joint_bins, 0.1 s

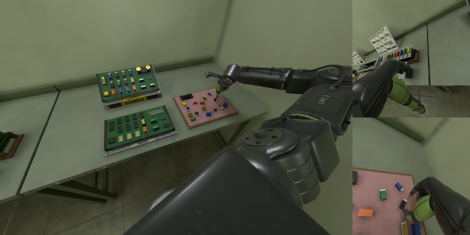R joints 42 95 -59 100 54 -57 74, 396 -598 46, -1 2 -100, 62 -78 -2, 26, tips 15 19 124, 15 75 125, 6 43 74, -10 41 66, -21 39 60. L joints 66 73 -33 116 71 -98 42, 437 379 263, -1 0 -100, -98 -20 1, 96, tips 15 12 123, 21 -106 124, 4 -106 125, -13 -107 122, -28 -104 102. Torso joints 373. Base. Head -36 51. Camera 82 -46 524, 51 -38 -77, -59 -80 0

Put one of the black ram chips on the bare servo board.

128 128 128 128 128 128 128 68 128 128 128 128 128 128 128 128 128 128 128 128 128 128 128 128 128 128 128 128 128 128 255 128 128 128 128 128 128 128 128 128 128 128 128 128 128 128 128 128 128 128 128 128
